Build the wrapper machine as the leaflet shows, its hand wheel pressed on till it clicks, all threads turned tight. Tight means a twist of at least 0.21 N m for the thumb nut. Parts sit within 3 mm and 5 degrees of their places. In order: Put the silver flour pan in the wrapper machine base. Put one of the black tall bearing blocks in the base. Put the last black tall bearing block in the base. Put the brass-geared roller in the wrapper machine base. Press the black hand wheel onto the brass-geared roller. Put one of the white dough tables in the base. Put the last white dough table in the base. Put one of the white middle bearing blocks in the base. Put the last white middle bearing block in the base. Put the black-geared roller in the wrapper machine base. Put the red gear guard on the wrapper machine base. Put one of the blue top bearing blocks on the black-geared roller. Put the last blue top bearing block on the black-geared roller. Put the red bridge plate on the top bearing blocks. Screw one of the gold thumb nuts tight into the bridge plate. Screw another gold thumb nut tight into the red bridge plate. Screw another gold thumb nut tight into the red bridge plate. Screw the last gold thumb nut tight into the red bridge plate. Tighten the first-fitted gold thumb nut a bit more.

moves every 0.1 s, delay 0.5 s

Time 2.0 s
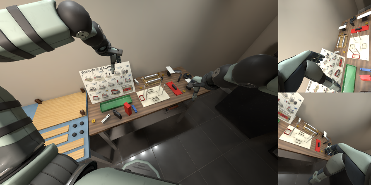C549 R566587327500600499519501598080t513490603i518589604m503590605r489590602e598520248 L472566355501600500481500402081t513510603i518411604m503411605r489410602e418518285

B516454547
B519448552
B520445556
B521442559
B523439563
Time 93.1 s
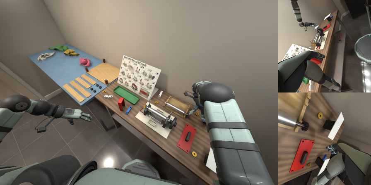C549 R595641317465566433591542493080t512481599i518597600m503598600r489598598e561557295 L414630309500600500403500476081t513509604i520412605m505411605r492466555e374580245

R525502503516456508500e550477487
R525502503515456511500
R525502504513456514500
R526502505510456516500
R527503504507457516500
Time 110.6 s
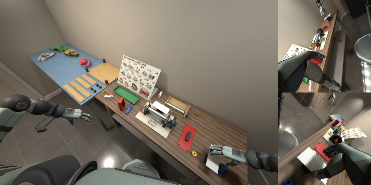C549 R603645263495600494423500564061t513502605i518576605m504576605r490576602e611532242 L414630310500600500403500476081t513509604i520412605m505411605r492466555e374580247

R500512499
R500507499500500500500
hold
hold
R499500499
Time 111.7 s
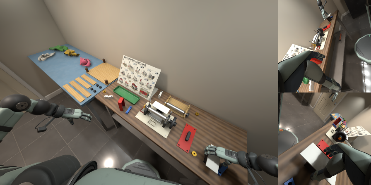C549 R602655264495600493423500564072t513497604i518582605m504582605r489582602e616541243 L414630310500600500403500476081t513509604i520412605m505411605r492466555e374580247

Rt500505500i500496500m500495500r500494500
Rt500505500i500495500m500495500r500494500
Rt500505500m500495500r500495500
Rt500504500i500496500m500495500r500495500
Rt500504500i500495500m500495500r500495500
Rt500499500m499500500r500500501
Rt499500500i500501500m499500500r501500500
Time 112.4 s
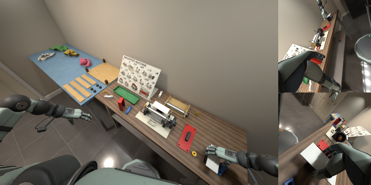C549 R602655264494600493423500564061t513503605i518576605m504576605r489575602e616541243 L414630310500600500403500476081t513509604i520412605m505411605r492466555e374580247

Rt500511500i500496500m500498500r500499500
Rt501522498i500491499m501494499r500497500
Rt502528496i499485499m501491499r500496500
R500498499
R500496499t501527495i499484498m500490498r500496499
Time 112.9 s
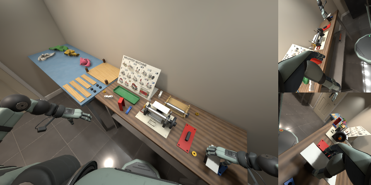C549 R602655264494600493423500564054t513504604i518571605m503571605r489571602e616541243 L414630310500600500403500476081t513509604i520412605m505411605r492466555e374580247

R500489499i500484498r500496499
R500480499r500496499
R499468499
R498459500500499500500
R493457504500496500500
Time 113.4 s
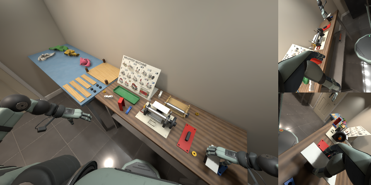C549 R602654264494600493423500564050t514507605i517571606m504570606r489570602e616541243 L414630310500600500403500476081t513509604i520412605m505411605r492466555e374580247

R485461509500492500500e470471511
R474469519500485500500e467477523
R463477528500478500500e467483527
R456481532500474500500
R454483533500473500500
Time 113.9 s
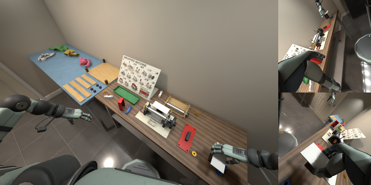C549 R601640265495600493422500563050t514507605i518570606m503570605r489570602e609530242 L414630310500600500403500476081t513509604i520412605m505411605r492466555e374580247

R454483533500473500500
R454483532500473501500
R453483533501472501500
R454484533501473501500
R454483534501473500500t499527495r501496500e479505519
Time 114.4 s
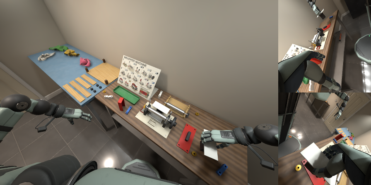C549 R584626277498600492405501532050t514507605i518570606m503570605r489570602e592518253 L414630310500600500403500476081t513509604i520412605m505411605r492466555e374580246

R453483534501473500500
R453483533501473501500
R454483532501473501500
R454484532501473501500
R457486530500474501500
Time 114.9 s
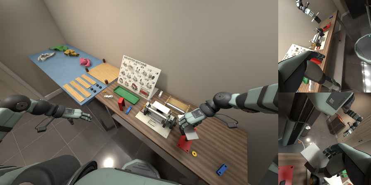C549 R560617296502600491402500481050t514507605i518570606m503570605r489570602e576516265 L414630310500600500403500476081t513509604i520412605m505411605r492466555e374580246

R464495525500479501500
R474506519501484500500
R486520510501491500500
R495531503
R500537499
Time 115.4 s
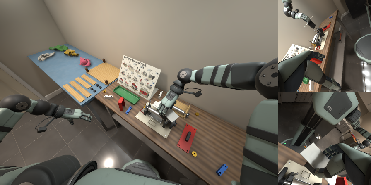C549 R536609314505600494424500436050t513507605i518570605m503570605r490570602e565523277 L415630310500600500403500476081t513509604i520412605m505411605r492466555e374580246

R501538499
R501538499
R501539499
R501538499501499500500
R501534499
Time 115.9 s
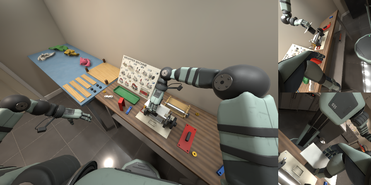C549 R526618322506600495438500421050t513507605i518570605m503570605r490570602e558537288 L415630309500600500403500476081t513509604i520412605m505411605r492466555e374580246

R501525498500500500500
R501516498t501527495i500485498
R501508498
hold
hold
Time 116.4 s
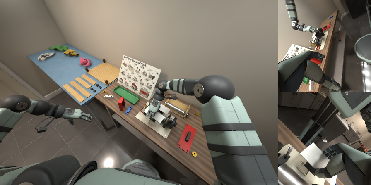C549 R526639322506600496439500421050t513507605i518570605m503570605r490570602e553548293 L415630309500600500403500476081t513509604i520412605m505411605r492466555e374580246

R501499499
hold
hold
hold
R501500498
R501502498500499500500t502527495
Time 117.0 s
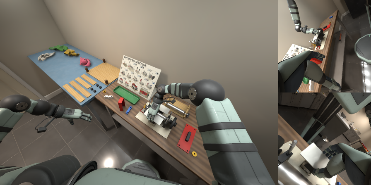C549 R526645322506600495438500421050t513507604i518570605m503570605r490570602e552554295 L415630309500600500403500476081t513509604i520412605m505411605r492466555e374580246

R502505498500497500500
R502506498500497499500
R502505498
hold
hold
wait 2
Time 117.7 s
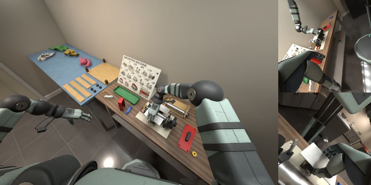C549 R526647322506600495440500420050t513507604i518570605m503570605r490570602e552555296 L415630309500600500403500476081t513509604i520412605m505411605r492466555e374580246

R501499498499499500500
R501500498
R500502499
R500504499500499500500
R501506498
R501508498500499500500
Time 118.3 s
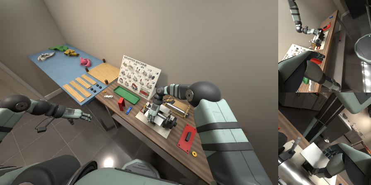C549 R527648321507600495441500419050t514507604i518570605m503570605r490570602e551556296 L415630309500600500403500476081t513509604i520412605m505411605r492466555e374580246

R501508498
R501506498
hold
hold
hold
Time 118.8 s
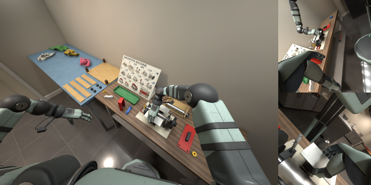C549 R527651321507600494442499418050t514507604i518570605m503570605r490570602e551558296 L415630309500600500403500476081t513509604i520412605m505411605r492466555e374580246

Rt500521497i500489499m500494499r500497500
Rt500507500i500496500m500498500r500499500
Rt500499500i500501500m500501500r500501500
hold
Ri500501500m500501500r500501500
R501500499t500499500i500501500m500501500r500502500
Rt500498500i500503500m500503500r500503500
Rt500495500i500505500m500505500r500505500
Rt499497500
Rt499499500i500502500m500502500r500503500
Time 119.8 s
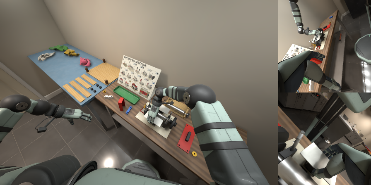C549 R526653321507600494443499418054t514504604i518572605m503571605r490571602e551560297 L415630309500600500403500476081t513509604i520412605m505411605r492466555e374580246

Rt499501500
hold
Rt500501500
Rt500501500
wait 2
R501497498
R501492498
R501480499
R501467498
R500457498
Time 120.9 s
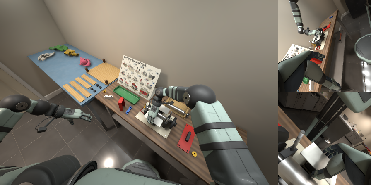C549 R526653321507600494443499418062t513502604i518576605m503576605r490576602e551560297 L415630309500600500403500476081t513509604i520412605m505411605r492466555e374580246

R501452499500501500500
R502456503499505500500
R505465508498511499500
R509483518496523498500
R512499529495534497500
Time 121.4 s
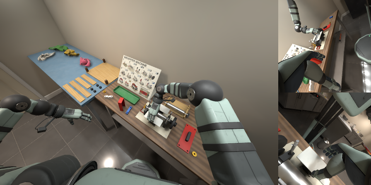C549 R527645321507600494443500418061t513502604i518576605m503576605r490576602e551554295 L415630309500600500403500476081t513509604i520412605m505411605r492466555e374580246

R514511535494542497500
R515515537493545497500
R516516537493545498500
R516516537493546499500
R516517537493546501500
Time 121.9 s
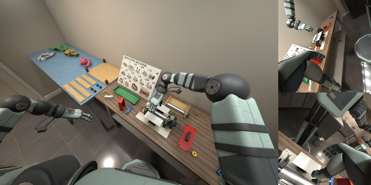C549 R529626327508599489424499435061t513502604i518576605m503576605r490576602e560546292 L415630310500600500403500476081t513509604i520412605m505411605r492466555e375580246

R516517537493546502500
R517517537493546503500
R517517536494546504500
R517517535495546505500
R516516535496546506500
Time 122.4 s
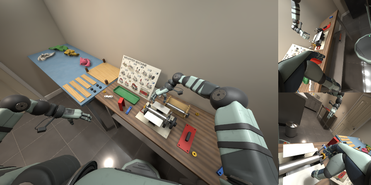C549 R536634347496596472401499512061t513502604i518576605m503576605r490576602e573560294 L415630309500600500403500476081t513509604i520412605m505411605r492466555e374580246

R516516535497546507500
R515516534498546507500
R515517534500546507500
R513518532501545507500
R511519528502540506500
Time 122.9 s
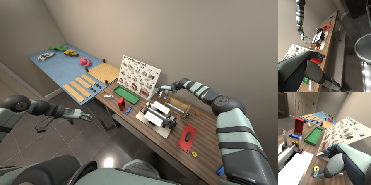C549 R544643367465591477444500583061t513502604i518576605m503576605r490576602e580571292 L414630309500600500403500476081t513509604i520412605m505411605r492466555e374580246

R508519522502532505500
R504518514501521503500
R501514506501510501500
R500507501501503500500
R501502498
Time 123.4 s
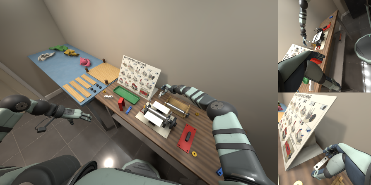C549 R551652387447584512524501597061t513502604i518576605m503576605r490576602e579579292 L414630309500600500403500476081t513509604i520412605m505411605r492466555e374580246

hold
hold
hold
hold
hold
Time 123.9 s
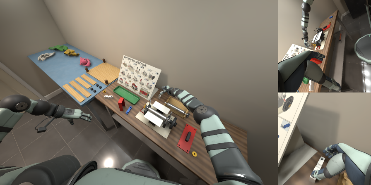C549 R553660393449582527548501588061t513502604i518576605m503576605r490576602e571589294 L415630309500600500403500476081t513509604i520412605m505411605r492466555e374580246

hold
R500498498
hold
hold
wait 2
Rt500497500i500504500m500502500r500494499
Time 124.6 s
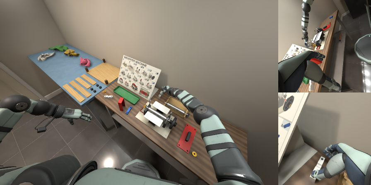C549 R553660393449582527548500588061t513502604i518576605m503576605r490576602e570589294 L415630309500600500403500476081t513509604i520412605m505411605r492466555e374580246

Rt500493500i501508500m501507500r500474491
Rt500489499i501509499m502511500r501460472
Rt500490499i501508499m502511500r502467459
Ri501505499r502484467
hold
Rr500499494
Rr500500496
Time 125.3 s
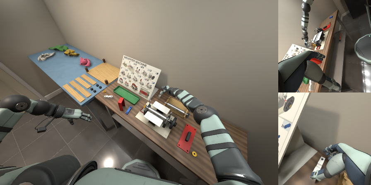C549 R553660393449582527548500588072t513497604i519583606m504580605r490558597e570589294 L415630309500600500403500476081t513509604i520412605m505411605r492466555e374580246

R500500498
R500502498
R500508498
R500514498
R500517498
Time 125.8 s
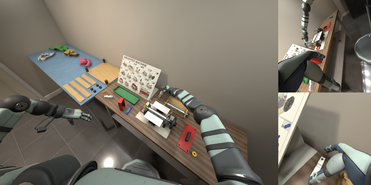C549 R553660393449582527548500588080t513489603i520589604m505589605r492533558e570589294 L415630309500600500403500476081t513509604i520412605m505411605r492466555e374580246

R500514498
R502510497501501500500
R500505496501500501500
R500501496e500506498
Re501503498
